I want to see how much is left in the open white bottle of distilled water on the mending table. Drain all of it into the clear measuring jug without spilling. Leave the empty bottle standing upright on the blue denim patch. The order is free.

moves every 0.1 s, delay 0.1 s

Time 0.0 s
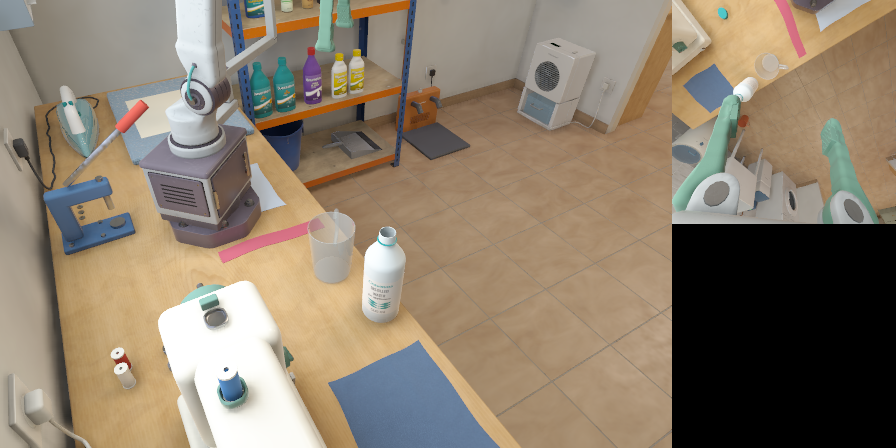C542 R500570442500600500527500596100

hold
R502502499499499501500
R504505496499498502500
R508510492497496505500
R513516488495494508500
R518523485494492512500
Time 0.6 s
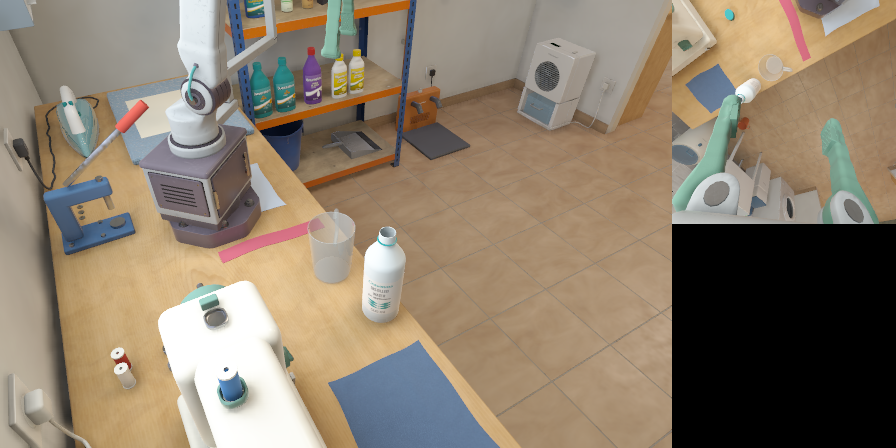C542 R503573439495600497523504597100

R521528481493489514500
R523532481492488515500
R523534482491487516500
R522534483491487516500
R520534485492487516500
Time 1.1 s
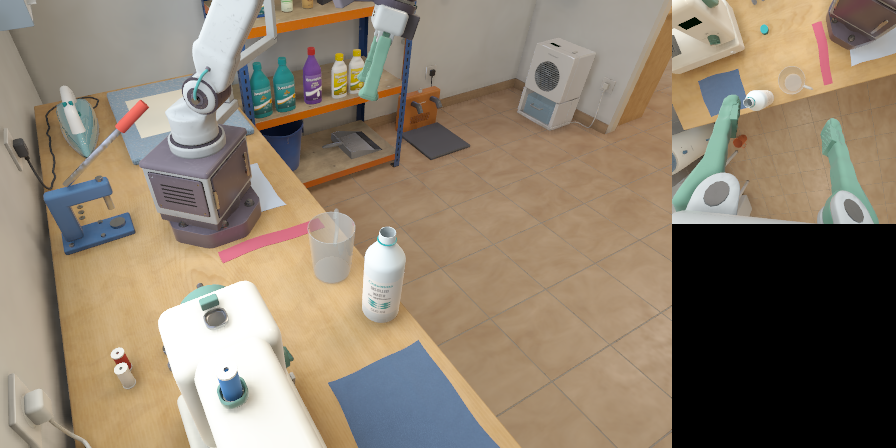C542 R514589430470593479498521598100

R519535487492487516500
R519536488492486516500
R518536489493486516500
R517536490493486516500
R515537491493487516500
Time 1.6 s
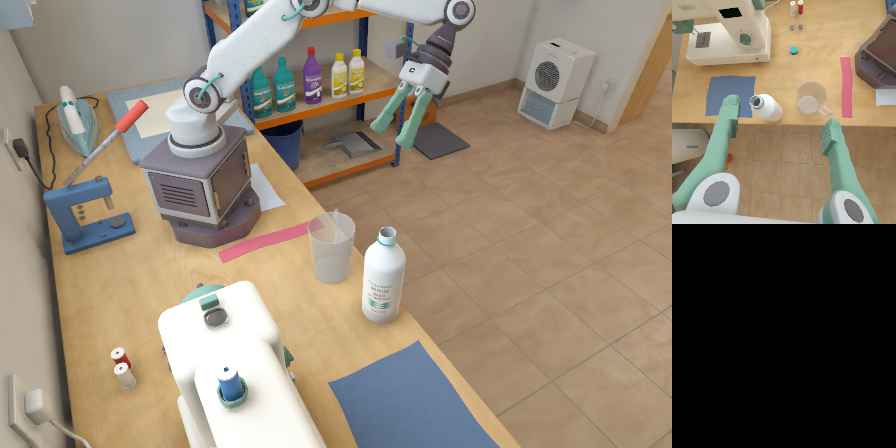C542 R523607424453578460470529591100

R514537493493487516500
R513538494493486516500
R511538495493486516500
R510538495493487517500
R509539496494487517500
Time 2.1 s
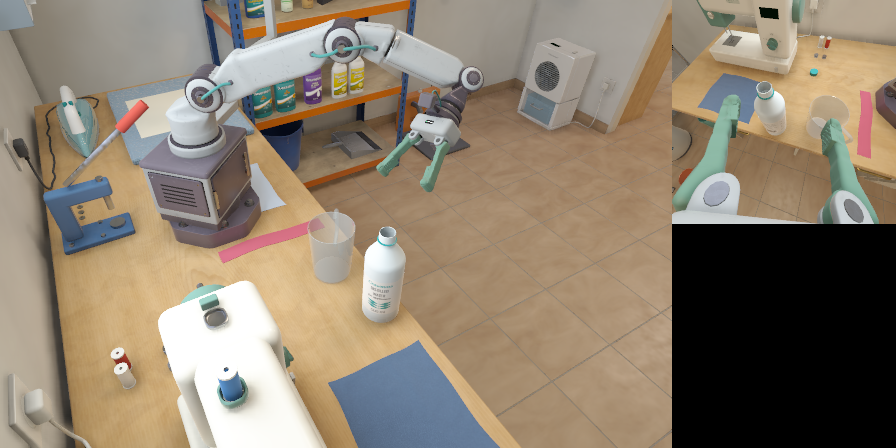C542 R531629420445553436437525574100

R506539497494486516500
R505539497493486516500
R503540497494487516500
R501538496495489515500
R499534495496490512500
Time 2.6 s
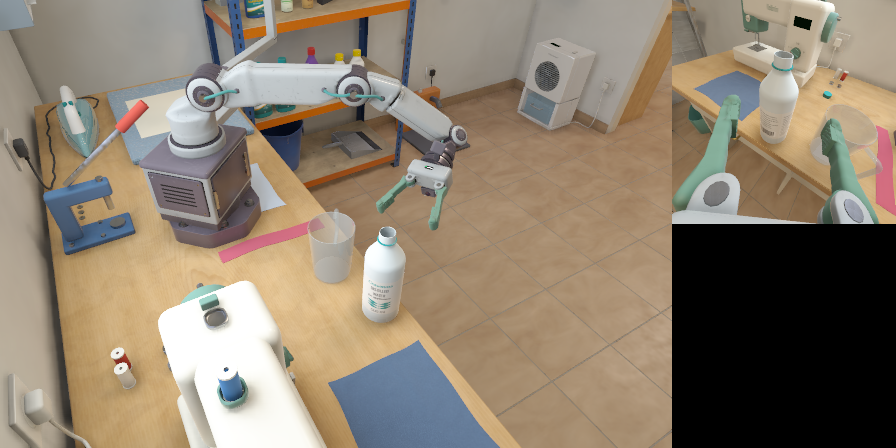C542 R533650418450527418416509554100

R497529494496492509500
R496522494498495506500
R496514494499498503500
R498507495500499501500
hold
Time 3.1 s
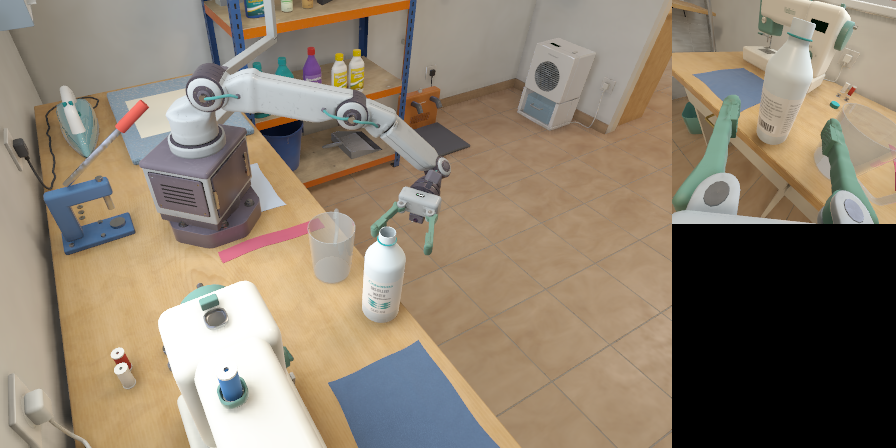C542 R531662415455517412411500545100

R500500500
hold
hold
R498500497
R496502492
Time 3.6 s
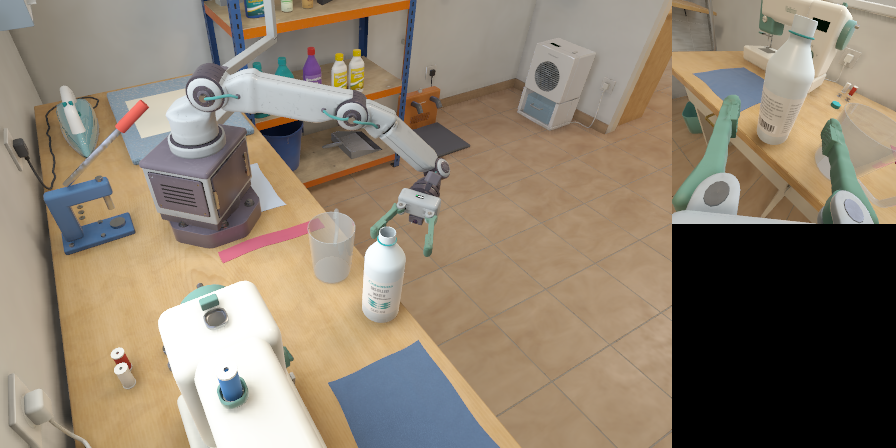C542 R531663414456517412411500545100

R493504484
R488505476
R485506471
R485506470
R486505473
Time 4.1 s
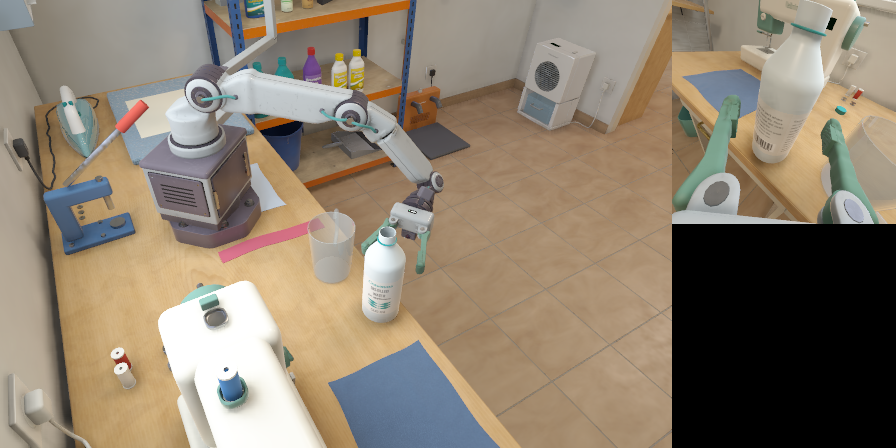C542 R525665403456517412411500545100

R489504478
R492503484
R495502490
R498501495
hold
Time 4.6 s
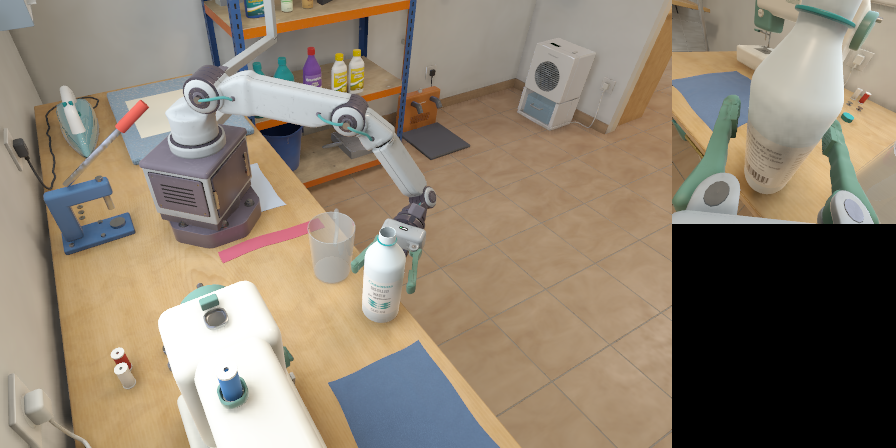C542 R521667394456517412411500545100

hold
R500500500500500500460
R500500500500500500460
R500500500500500500460
R500500500500500500460
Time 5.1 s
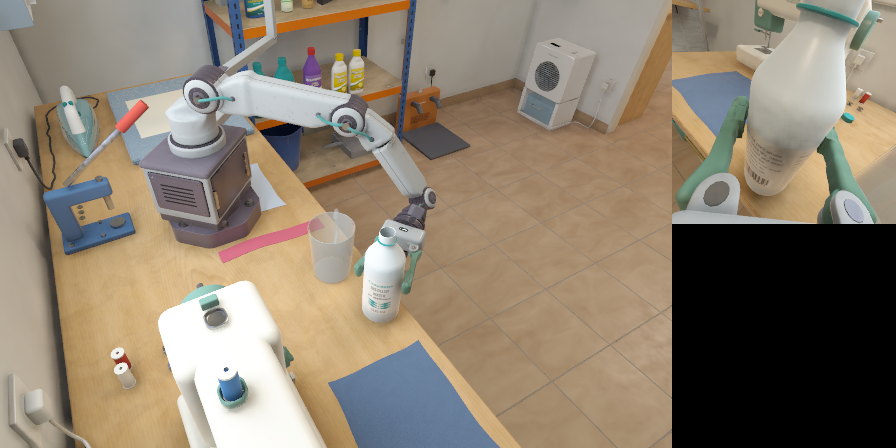C542 R521667393456517412411500545078

R500500500500500500490
R500498500500500500490
R500494501500500500490
R500488501499501498500
R500485502497502494500
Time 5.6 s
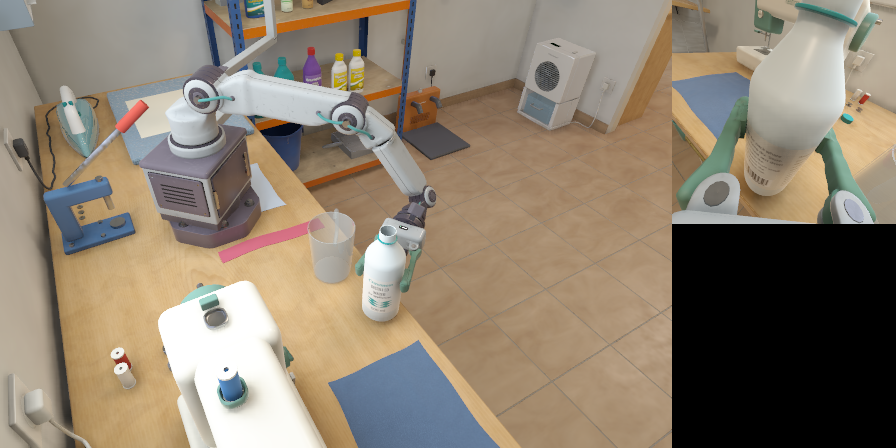C542 R521665394456517412411501545077

R500485503495503491500
R500488503493504488500
R500492503492504486500
R500494504491504485500
R500494504491504485500
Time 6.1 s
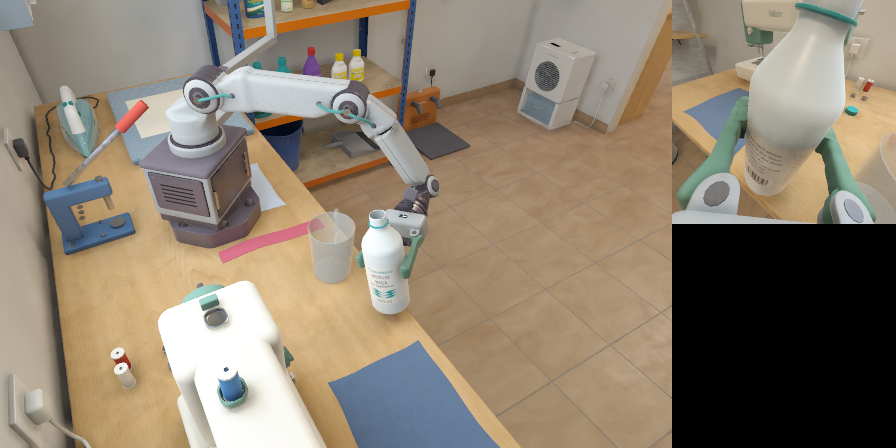C542 R521659395454517413416524549077

R500495504491504486500
R500497505491503486500
R500498505490503486500
R500498505490503486500
R500499505491504486500
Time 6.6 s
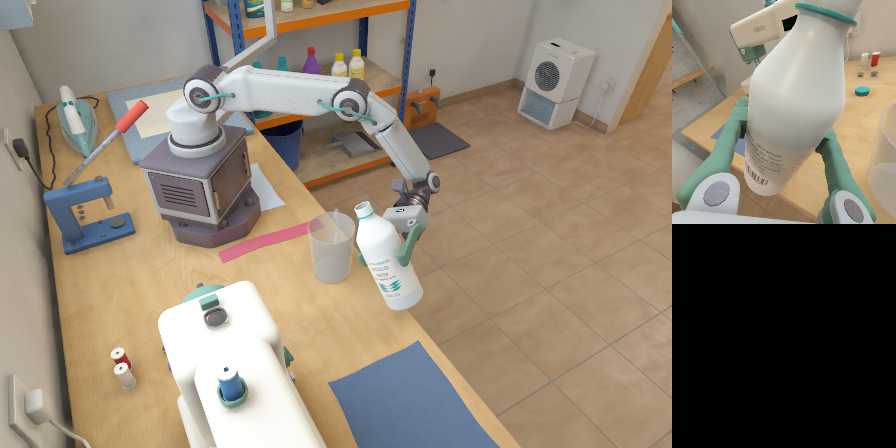C542 R521657397453515413428551548077

R500500505491503486500
R500500505490503486500
R500500504489503486500
R500500503490503486500
R500500503491502488500
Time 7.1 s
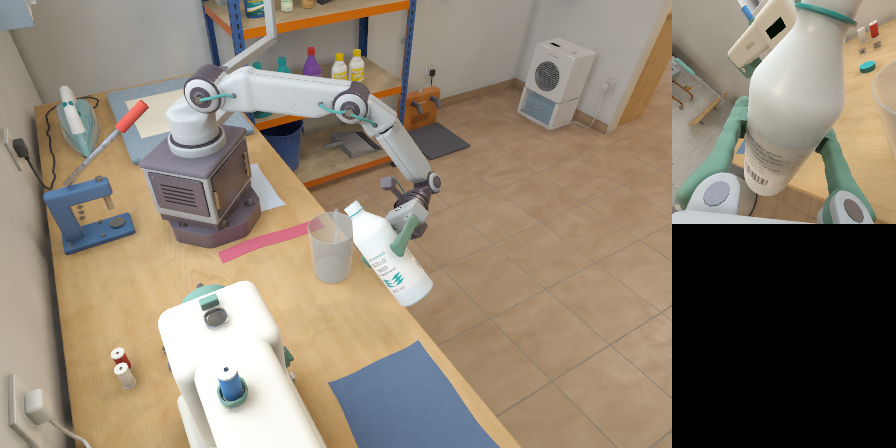C542 R521657400451511414450577538077

R500500502492501490500
R500500501493501492500
R500500500496501495500
R500500500498500497500
hold
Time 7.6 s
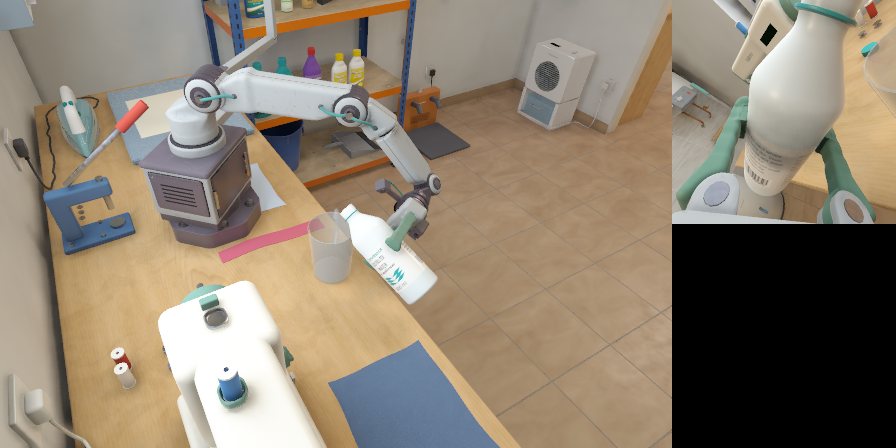C542 R521657401450508414463588530077

hold
hold
R501497499498500498500
R502494499495500495500
R502493498492500490500
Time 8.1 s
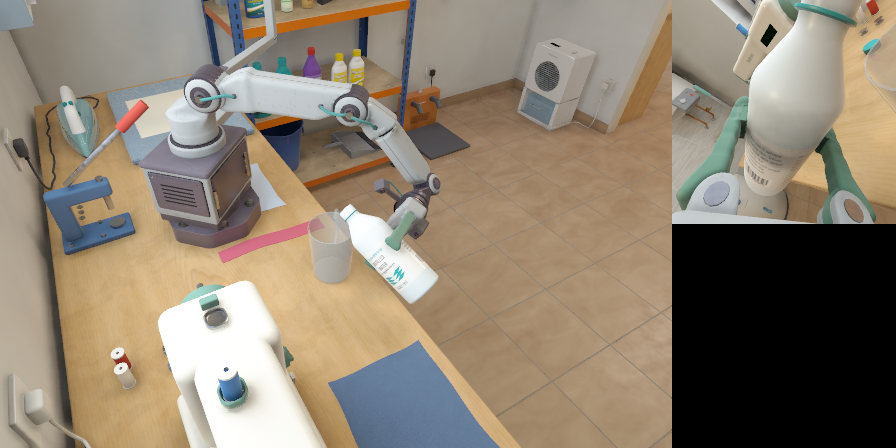C542 R521657401451508413465590528077

R503493498490500487500
R502492498489500486500
R501491499488500486500
R500489500488500485500
R499488501489500485500
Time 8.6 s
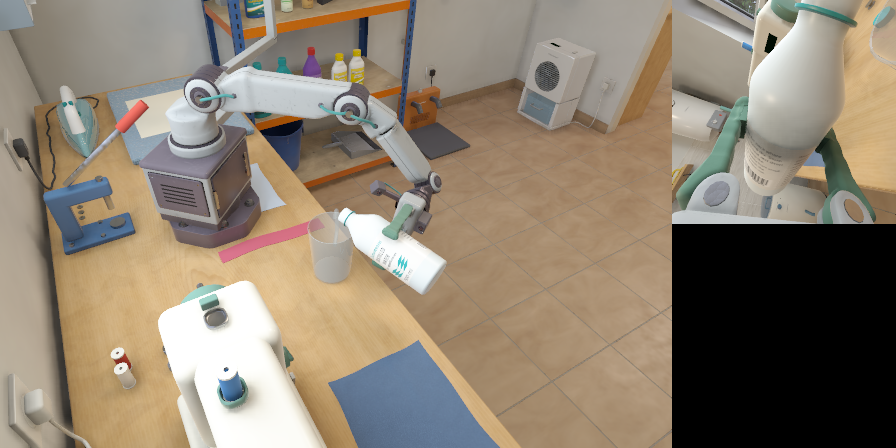C542 R522652400452502412488599509077

R499489501490500487500
R499491501491500490500
R498492502492500491500
R497492502493500491500
R498493502494501492500
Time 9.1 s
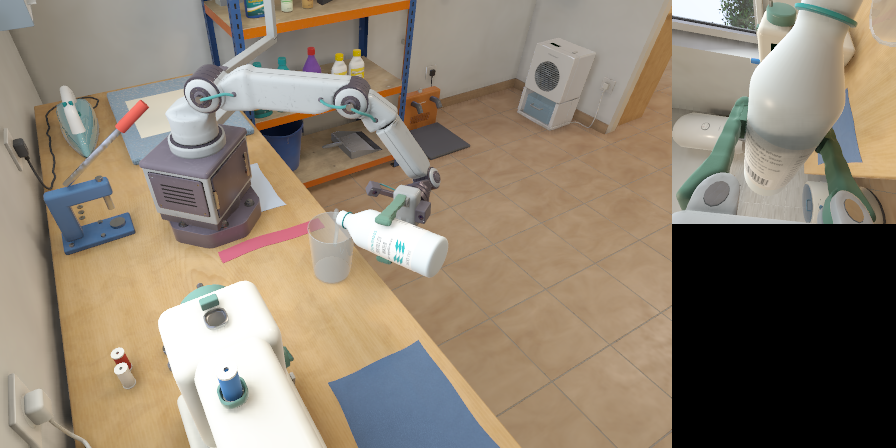C542 R521647400452498412510599492077

R498493502495501494500
R498494502496500495500
R498494502497500496500
R498495501497500497500
R498496501497500497500
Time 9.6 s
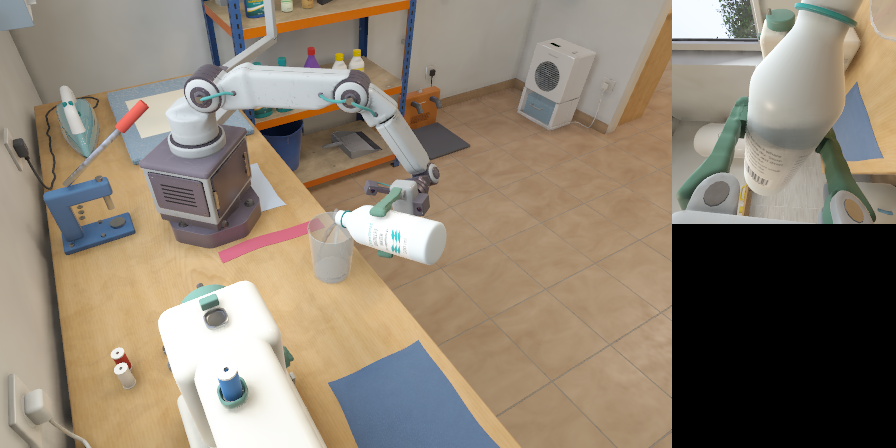C542 R520644401452496413520597484077

R498496501497500497500
R498496502498500497500
R498496502498500497500
R498496501497500497500
R498496501497500497500
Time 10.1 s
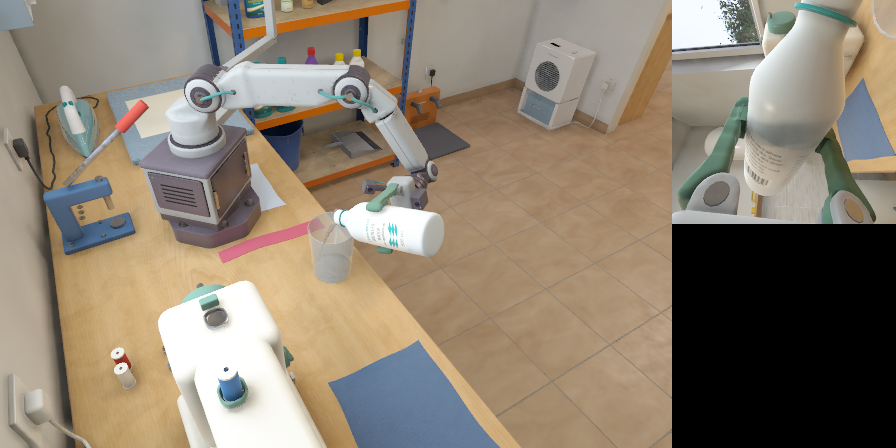C542 R519642402451494413526594479077

R498496501497500496500
R498496502498500496500
R498496502498500496500
R498496502497500496500
R498496502496500496500
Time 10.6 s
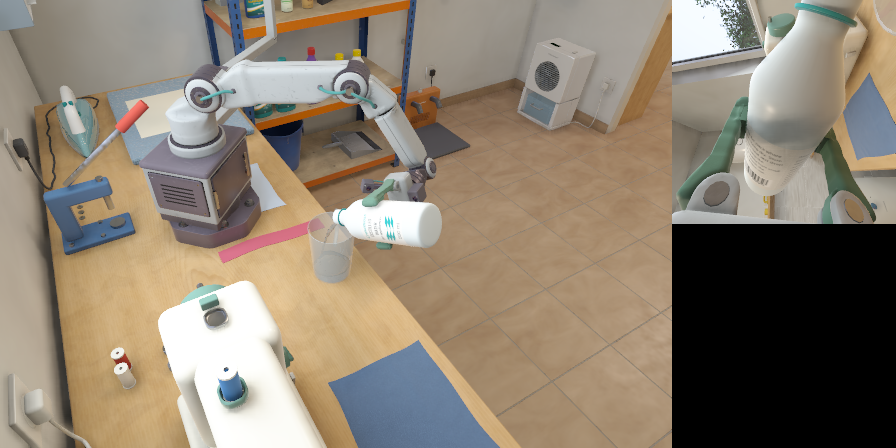C542 R518640403451493413533591475077

R497496502496500496500
R497495502497500496500
R496495503497501496500
R496494503496501495500
R496494503495500494500
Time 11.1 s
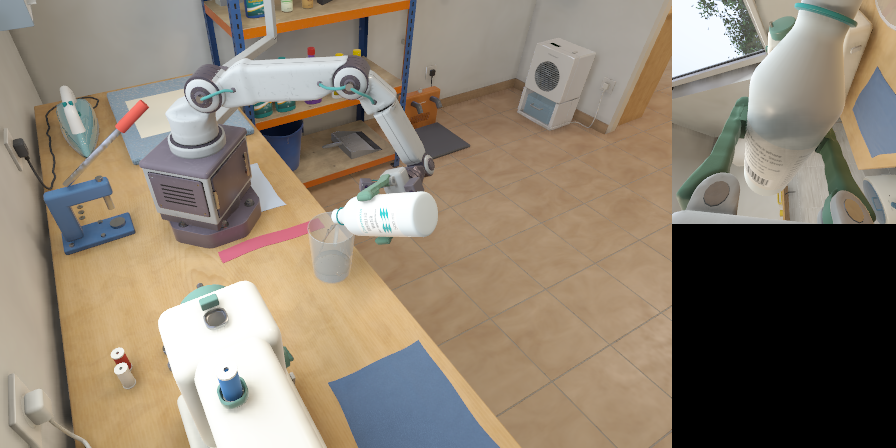C542 R516637404450491414540586469076

R495494504495500494500
R494493505494500493500
R494492505493500492500
R493493506493500491500
R493494506494500492500
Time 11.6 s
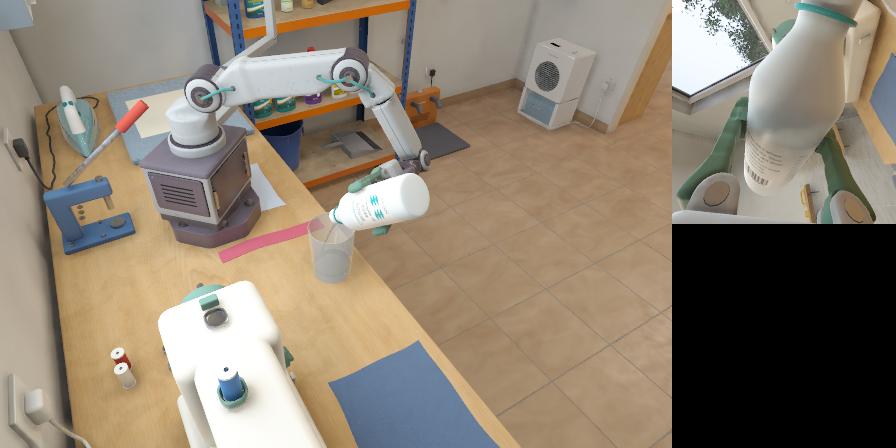C542 R513633407449489415551576460076

R496495504496501495500
R498498501
hold
hold
R500500500500499500500
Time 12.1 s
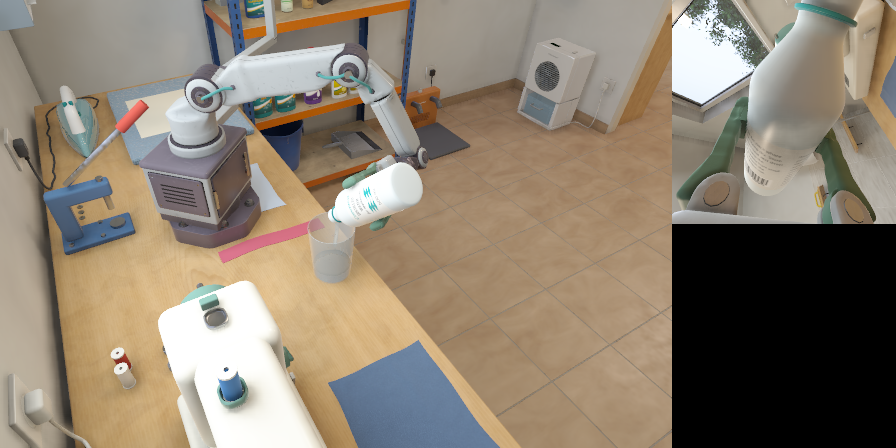C542 R512632408448488416555571456076

hold
hold
hold
R502502499502500502500
R505504497504500505500
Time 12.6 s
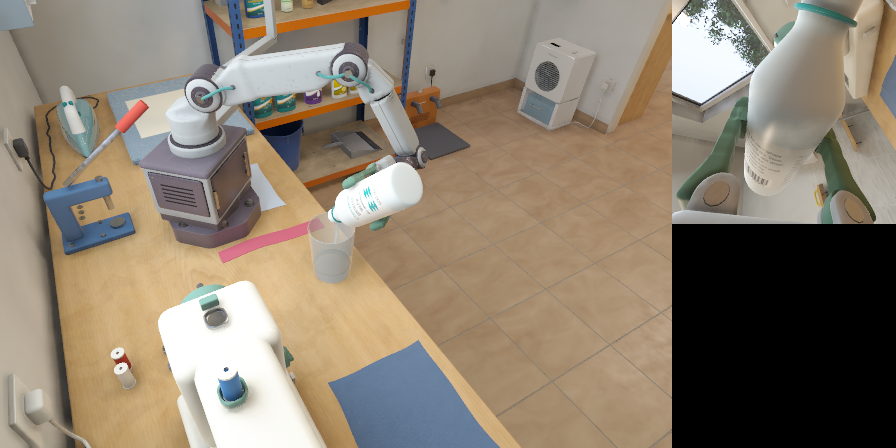C542 R512632408448488415555571456076

R508509493507500510500
R511513491511500514500
R513517490514500517500
R514520489516500519500
R513518488517499521500
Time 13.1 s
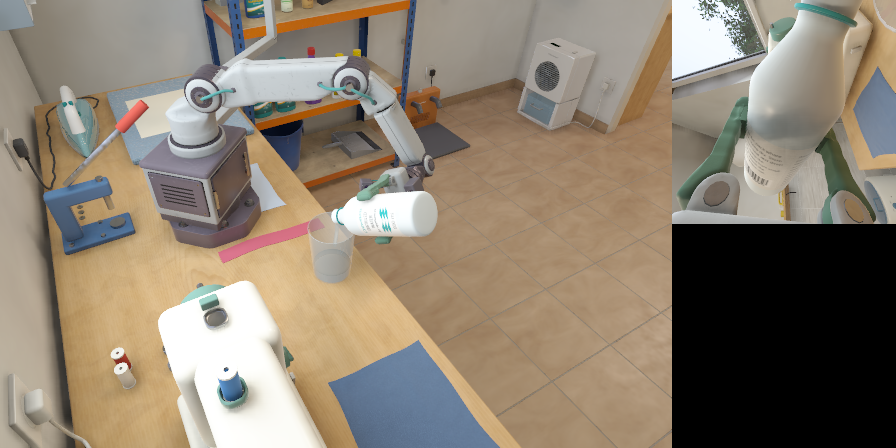C542 R517639404450492414536589471076

R513514487517498521500
R515502484516497521500
R517491479516496520500
R517487473515494520500
R515488469514492521500
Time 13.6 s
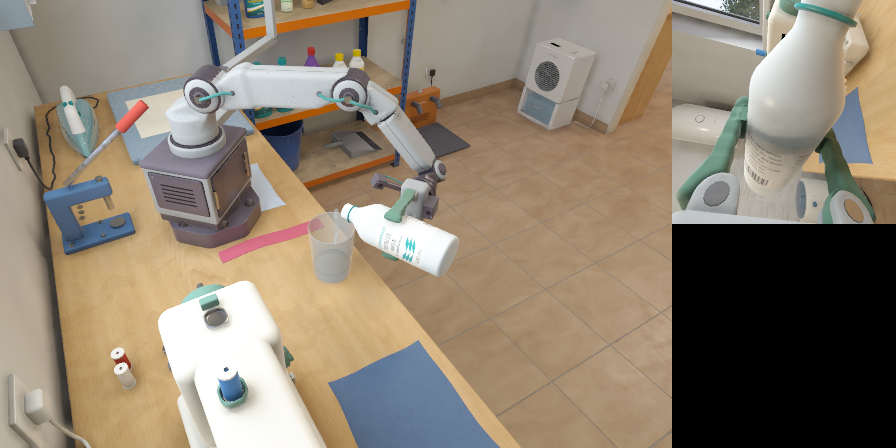C542 R525641395456501410499600501076

R512493466514491522500
R510498464513491522500
R507504463512490522500
R505509462512489522500
R504513462511489522500
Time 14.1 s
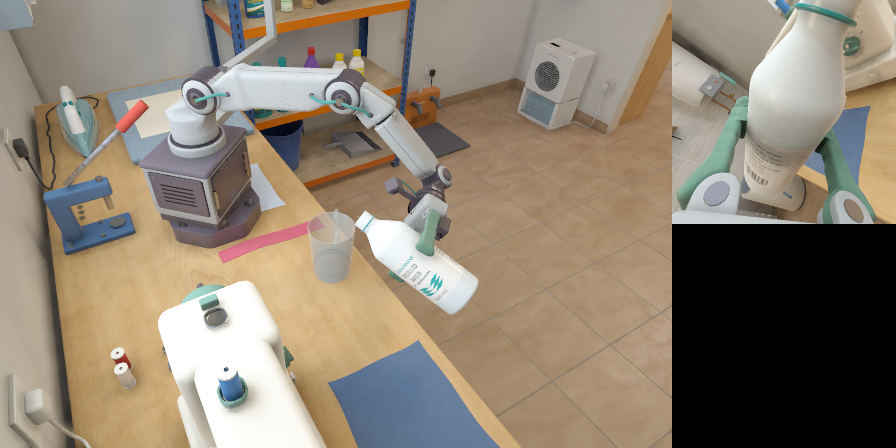C542 R530639378468507406462590520076

R503515463510489522500
R502517465508489523500
R501518466508489524500
R501519467507488524500
R501520469506488524500
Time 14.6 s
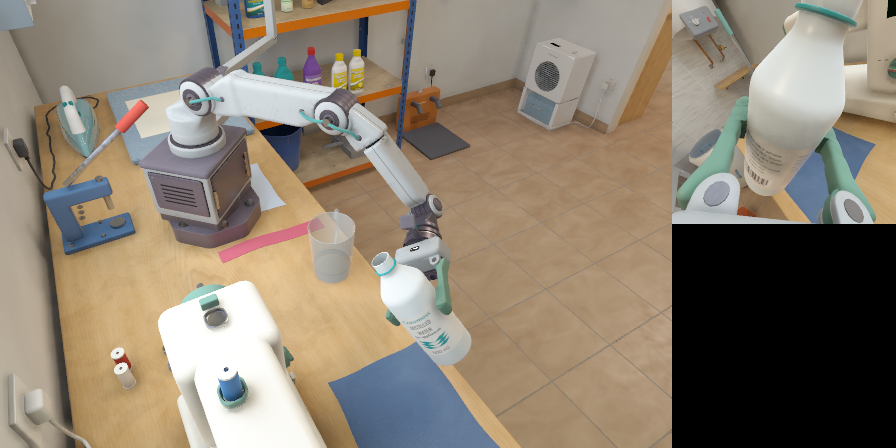C542 R532648356483514402422558522076

R501520472505488524500
R500519474504488524500
R501520476503488523500
R501520479502488521500
R501519483500490516500
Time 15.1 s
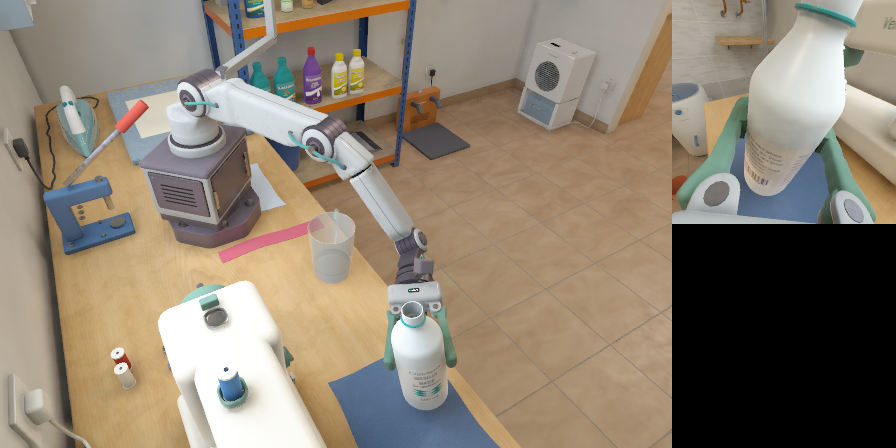C542 R532657343497517401403521507076

R501519486500492512500
R501516490500494508500
R501511494500496504500
R501506497500498502500
R501503498500499501500
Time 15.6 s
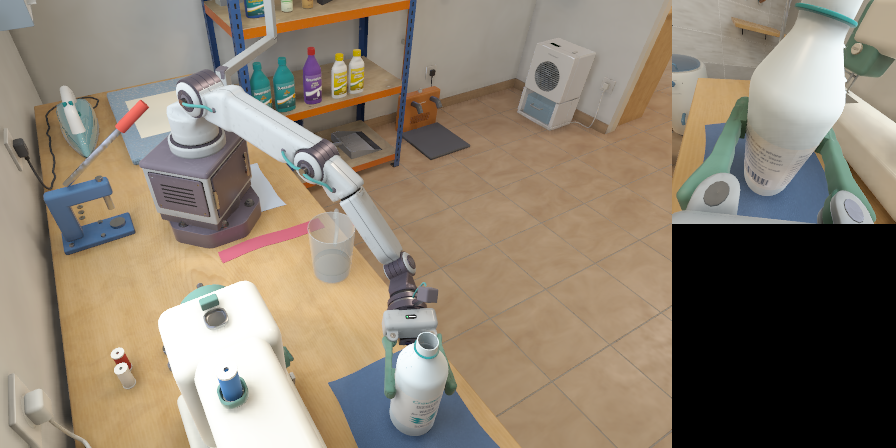C542 R533666336507517402400501493076

hold
hold
hold
R500500500500500500524
hold
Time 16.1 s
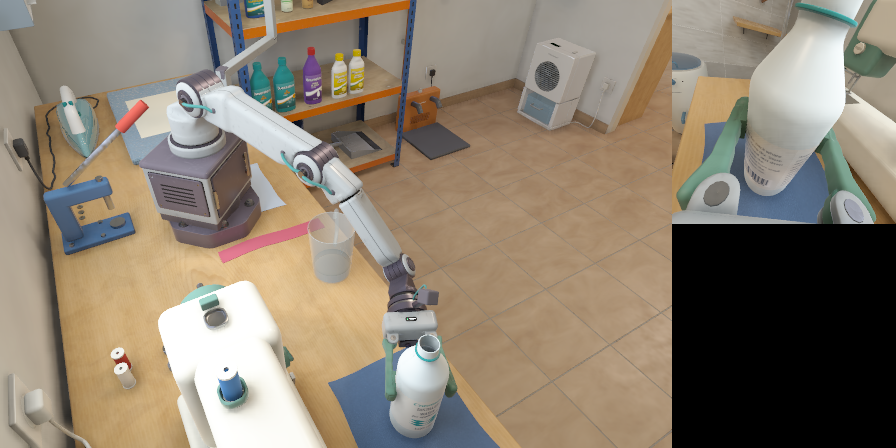C542 R533666336507517402400500492076

hold
hold
hold
hold
R499500501
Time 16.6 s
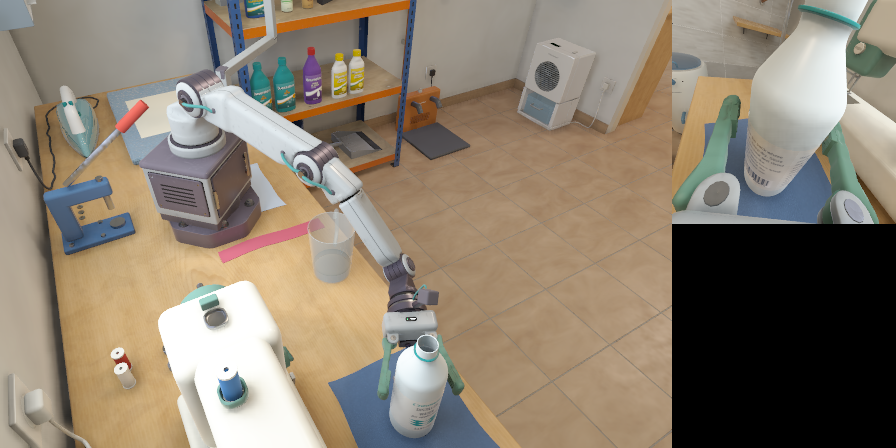C542 R533666336507517402400500492100

R499499504
R499498509
R499497515
R499495522
R499493529
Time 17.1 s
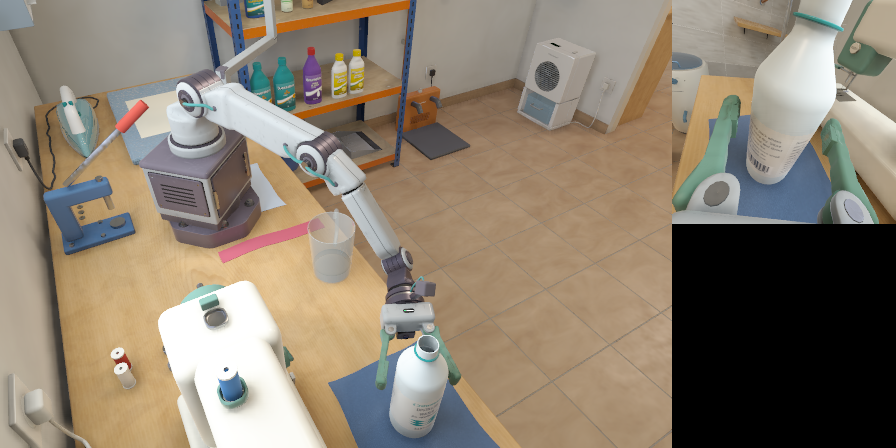C542 R532666341508517402400500492100

R497489535
R497485539
R497481538
R497476535
R498477527
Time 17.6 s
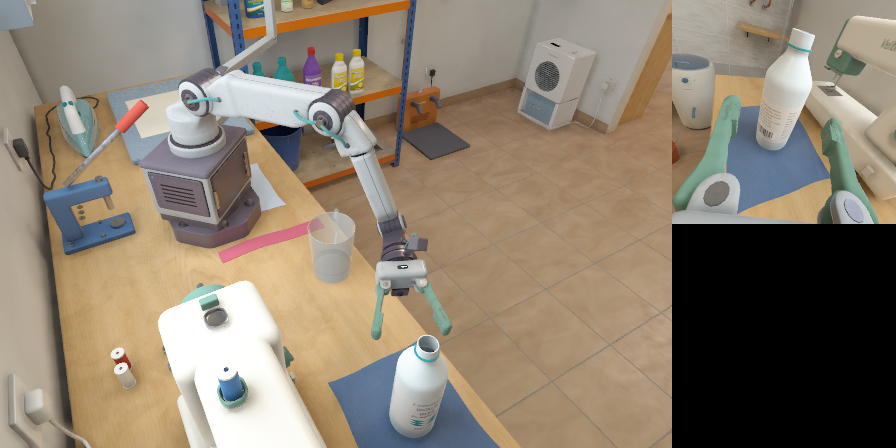C542 R531658360508517402400500492100

R498482517
R499489509
hold
R500499501
hold
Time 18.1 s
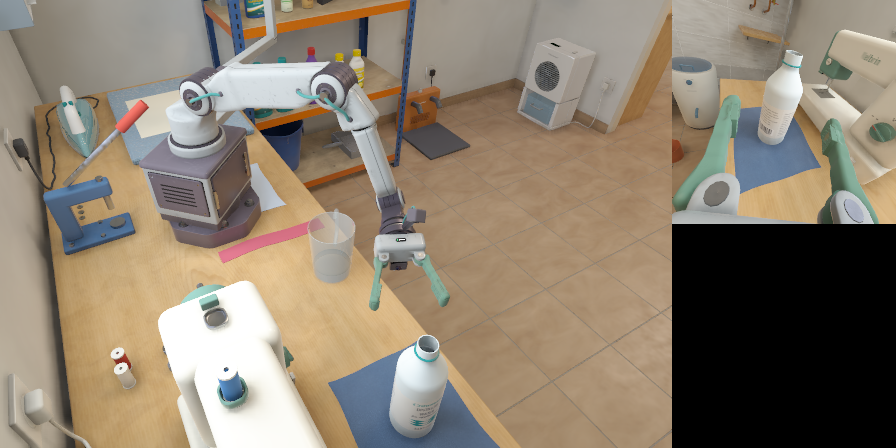C542 R531651367508517402400500492100

hold
hold
hold
hold
hold
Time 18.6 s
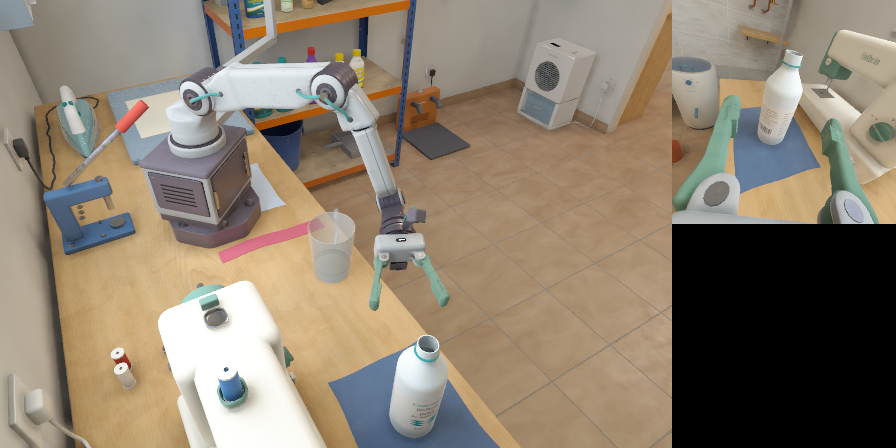C542 R530651367507517402400500493100

hold
hold
hold
hold
hold
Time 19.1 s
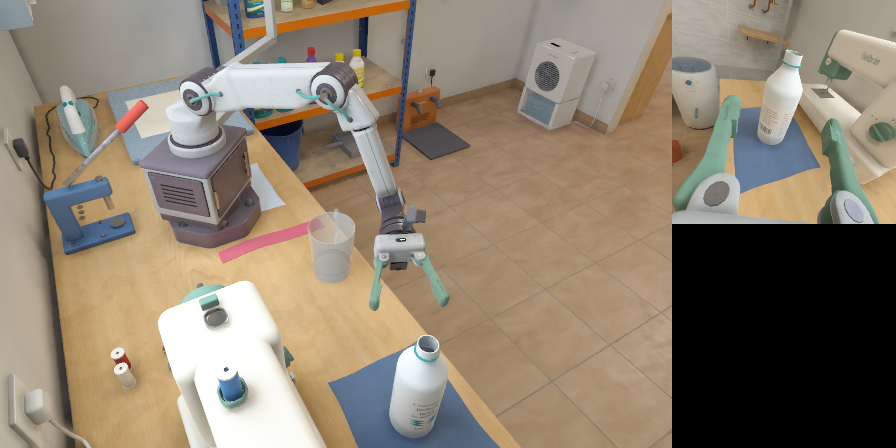C542 R530651367507517402400500493100

hold
hold
hold
hold
hold
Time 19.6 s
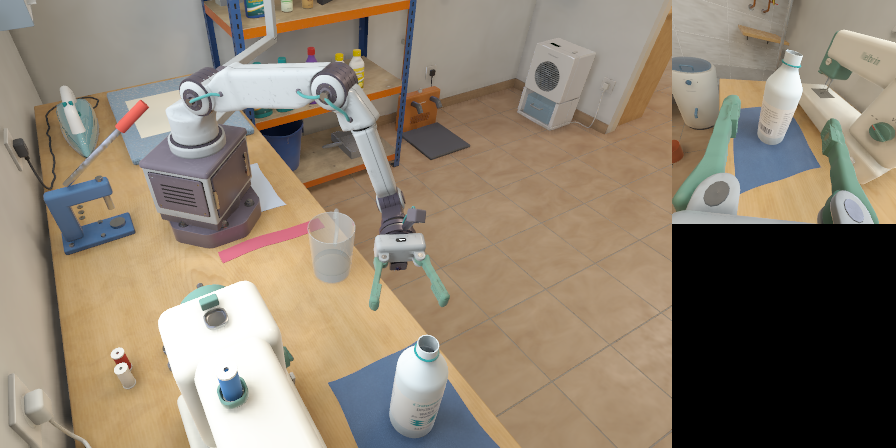C542 R530651367507517402400500493100

done
